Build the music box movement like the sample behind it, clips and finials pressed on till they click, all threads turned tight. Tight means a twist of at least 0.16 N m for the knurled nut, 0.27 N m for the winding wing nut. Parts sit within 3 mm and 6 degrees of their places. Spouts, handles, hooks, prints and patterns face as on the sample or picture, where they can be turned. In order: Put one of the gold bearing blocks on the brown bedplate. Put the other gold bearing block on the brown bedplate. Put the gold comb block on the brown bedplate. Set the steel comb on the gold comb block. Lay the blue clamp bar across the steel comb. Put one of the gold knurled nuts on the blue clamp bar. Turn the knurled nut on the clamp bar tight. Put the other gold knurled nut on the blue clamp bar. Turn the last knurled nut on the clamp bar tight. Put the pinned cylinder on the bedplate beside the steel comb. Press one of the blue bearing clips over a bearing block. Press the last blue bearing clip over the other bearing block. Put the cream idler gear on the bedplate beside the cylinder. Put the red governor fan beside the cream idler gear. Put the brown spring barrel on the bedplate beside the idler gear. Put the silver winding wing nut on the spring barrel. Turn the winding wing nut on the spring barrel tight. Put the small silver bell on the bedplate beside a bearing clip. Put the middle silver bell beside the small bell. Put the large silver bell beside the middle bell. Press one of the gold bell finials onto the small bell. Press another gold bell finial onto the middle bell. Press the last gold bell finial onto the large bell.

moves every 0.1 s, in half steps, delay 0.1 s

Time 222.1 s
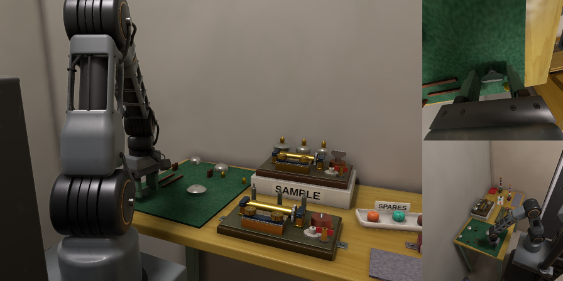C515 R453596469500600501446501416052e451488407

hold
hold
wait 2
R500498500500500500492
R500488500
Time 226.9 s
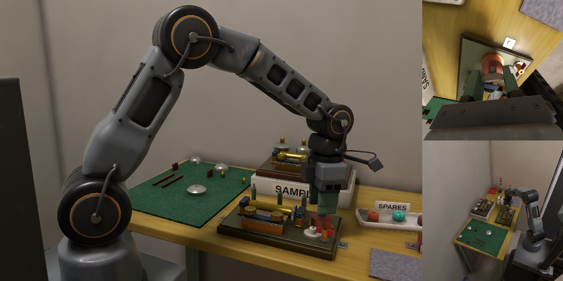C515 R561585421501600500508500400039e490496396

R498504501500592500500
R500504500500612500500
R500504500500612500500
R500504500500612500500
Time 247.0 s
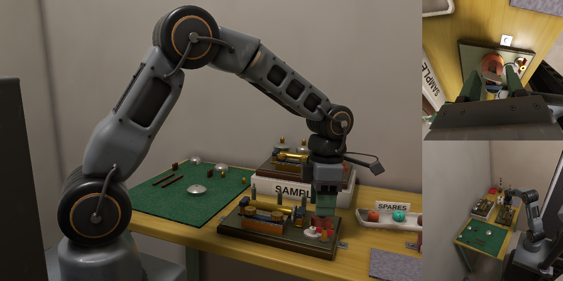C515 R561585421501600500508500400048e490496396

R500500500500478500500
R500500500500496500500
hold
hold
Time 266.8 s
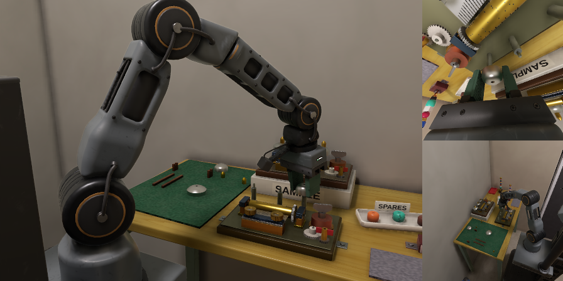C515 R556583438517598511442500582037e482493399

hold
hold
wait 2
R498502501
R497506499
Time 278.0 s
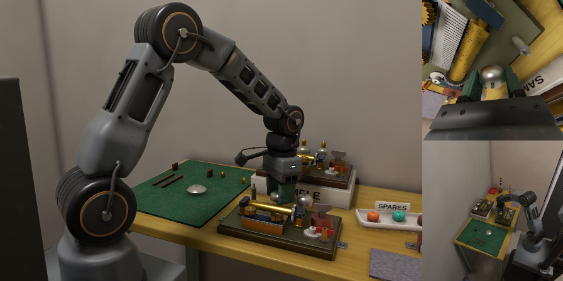C515 R542589443501600500467500594045e482494404

R500500500500500500508
hold
hold
hold
hold
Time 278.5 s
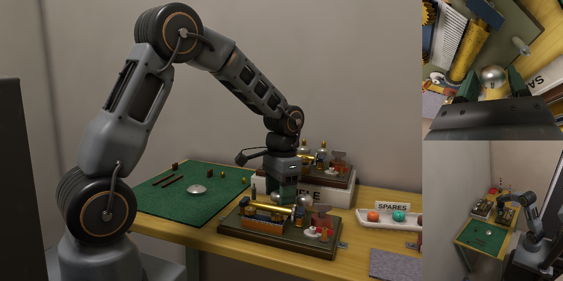C515 R542589443501600500467500594053e482494403

hold
hold
R500488500
R497476502500500500515
R486458509
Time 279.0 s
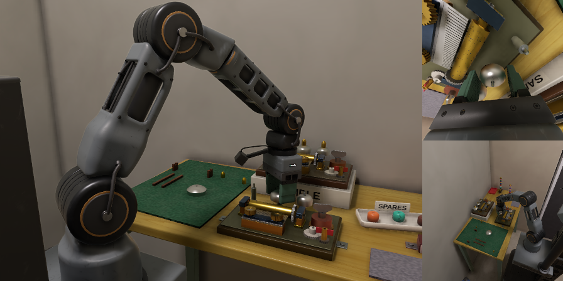C515 R542586443501600500467500594053e481493403

R474448519499500503500
R447456536
R426476551499500503500
R413492557498500504500
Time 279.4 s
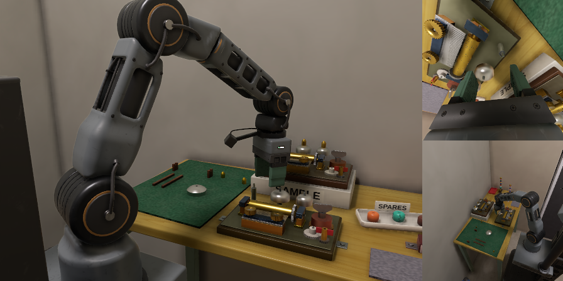C515 R531578451499600500467500594068e474490402

R411498558499500506500
R412500560
R412500560500500504500
R412500560499500506500
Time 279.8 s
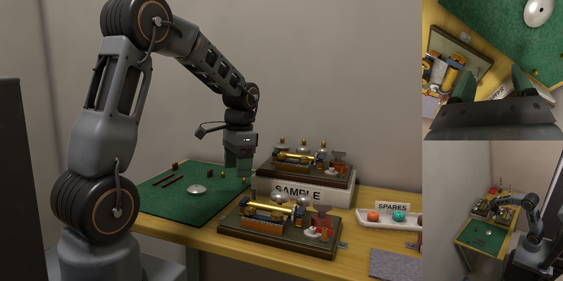C515 R512577463497600499466500594068e467489404

R413504557499500506500
R415514556499500506500
R419526556
R443544541500500504500
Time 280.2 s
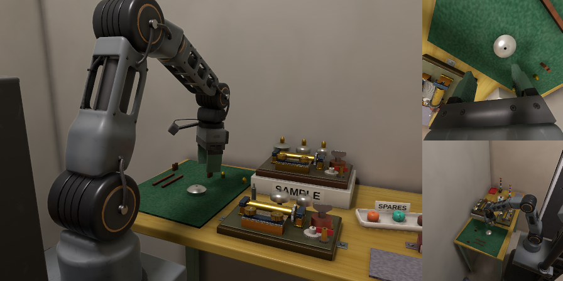C515 R493580475494600498466500594068e464490409

R464560522499500506500
R485552510
R495532503
R500514500
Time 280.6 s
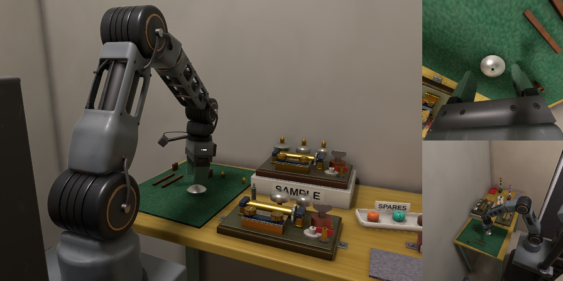C515 R488590478491600497466500594068e465493416

R502506499
hold
hold
R500506500
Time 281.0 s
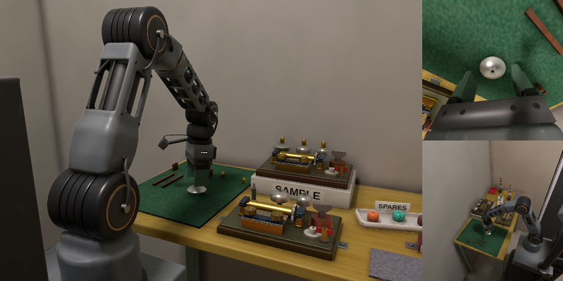C515 R489591478491600497466500594068e465493416

R500514500
R500528500
R500538500
R500532500
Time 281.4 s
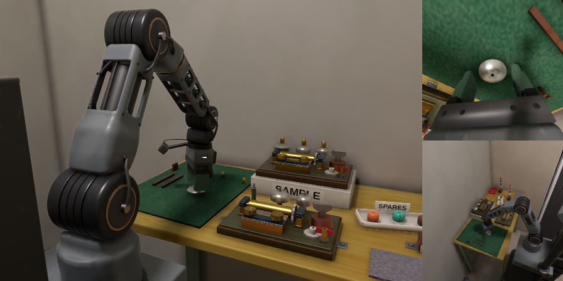C515 R489596478491600497466500594068e466495419

R500520500
hold
hold
R500500500500500500481
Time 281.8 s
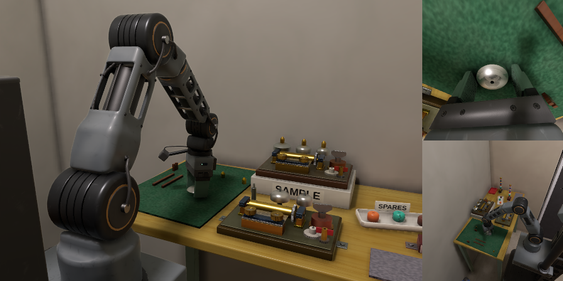C515 R489599478491600497466500594068e467496420

hold
hold
hold
hold
hold
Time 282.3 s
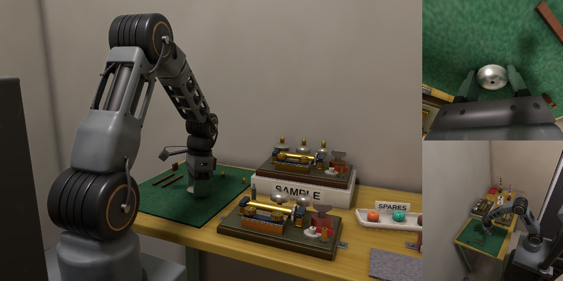C515 R489599478491600497466500594054e467496420

R500498500
R500490500500500500493
R500476500500500500504
R502456499
R505438497
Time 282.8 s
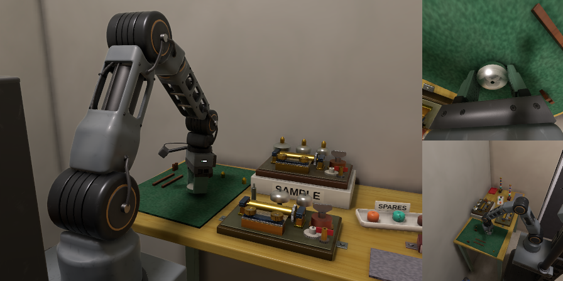C515 R489594478491600497466500594054e466494417

R521426484
R539428471
R558454457
R573480447
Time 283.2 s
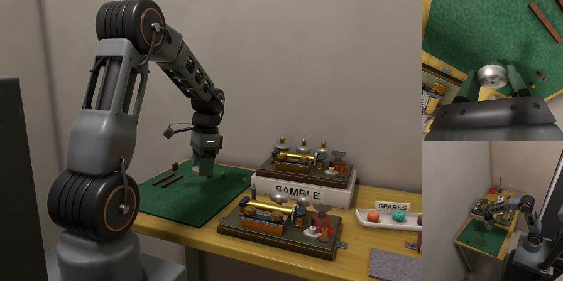C515 R496580473491600497466499594054e465490409

R580494443
R580498443
R577502442
R577504442500500500500
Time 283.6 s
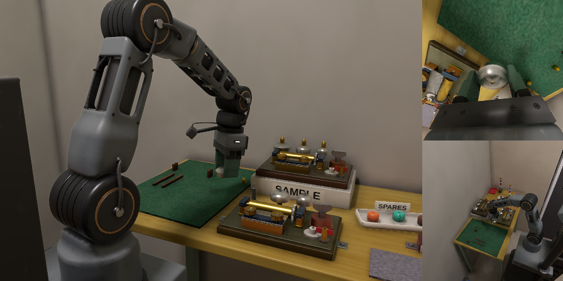C515 R514580460491600497467500594054e470490405

R570508449
R557512459
R538516474
R519518486
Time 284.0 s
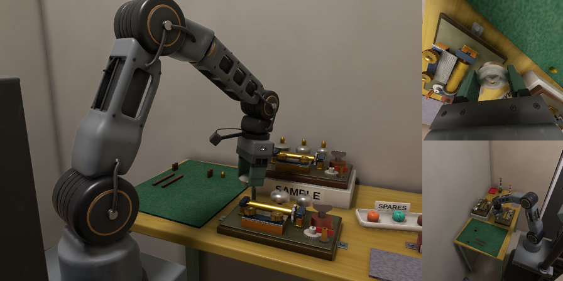C515 R526582451491600497467499594054e475491404

hold
hold
hold
R500500500
hold
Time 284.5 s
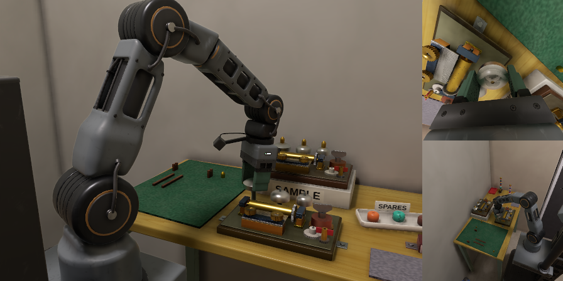C515 R527583451491600497466500594054e476492404

R500504500
R500508500
R500512500
R500512500
R500510500
